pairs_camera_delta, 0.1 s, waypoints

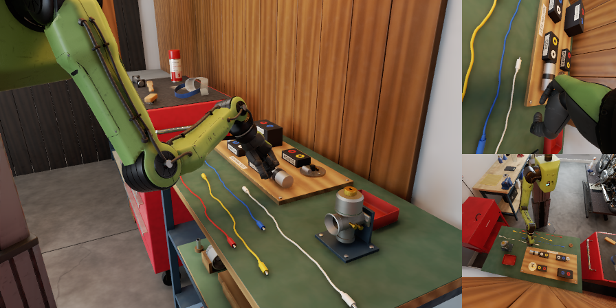R 107 70 970, 45 88 -13, 33 -2 94, 11, tips 17 28 106, 18 65 107, 6 44 74, -10 40 66. Base. Camera 518, -3 -93 -38

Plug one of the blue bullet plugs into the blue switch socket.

position x=-4 y=+9 z=+11 rotation rx=-10.7 ry=-7.9 rz=+3.6 grip=-1 thumb thumb_x=+0 thumb_y=+0 thumb_z=+0 index index_x=+0 index_y=+0 index_z=+0 middle middle_x=+0 middle_y=+0 middle_z=+0 ring ring_x=+0 ring_y=+0 ring_z=+0 | base forward=+0 left=+0 turn_left=+0.0
